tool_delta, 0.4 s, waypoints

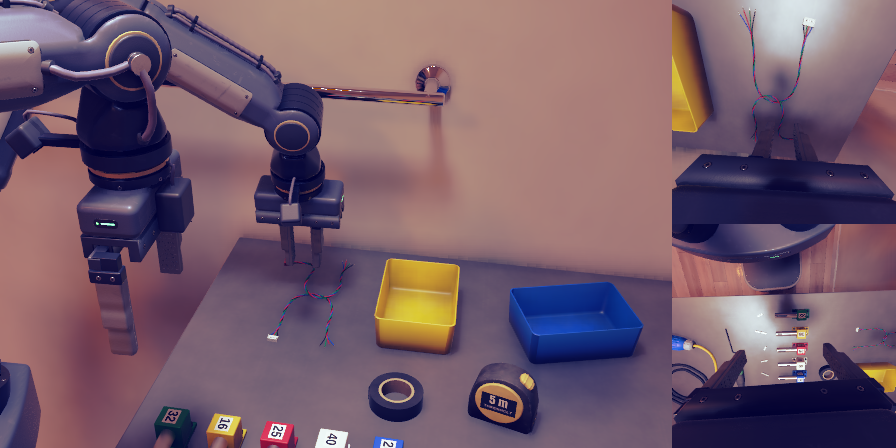R -165 397 558, 0 100 0, 14 0 99, 110. L -46 579 912, 2 99 17, -99 0 15, 26. Camera 629, 0 50 87, 100 0 0

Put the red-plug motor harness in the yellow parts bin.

R500500500500500500500 L500499540
